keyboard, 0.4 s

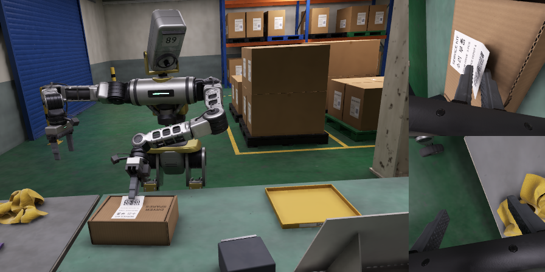R -586 394 1115, 0 100 0, -12 0 -99, 88. L -266 481 884, -6 66 -75, 6 76 65, 13. Base. Camera 587, -2 30 95, 100 5 0

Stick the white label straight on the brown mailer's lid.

L> f2 w3 i23 l2
